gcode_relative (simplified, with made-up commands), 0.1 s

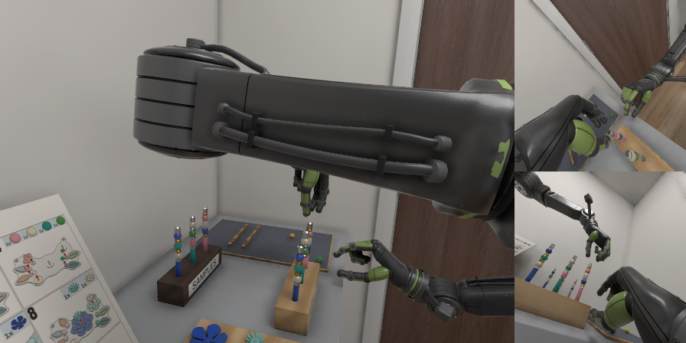R 524 140 58, 40 88 -27, 27 17 95, 15, tips 15 26 125, 15 68 125, 7 43 74, -10 40 66, -22 39 60. L 530 219 190, 0 1 -100, -64 77 1, 21, tips 15 -28 125, 24 -64 126, 7 -64 126, -10 -41 66, -21 -39 59. Base. Camera -65 479 404, 95 -22 -21, -22 -97 3

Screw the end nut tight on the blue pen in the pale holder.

T1 G91 G1 X-3.5 Y3.3 Z2.9 A-3.0 B-0.5 C1.8 S14.6
T2 G91 G1 X-13.8 Y7.6 Z3.9 A0.0 B0.0 C3.2 S21.0
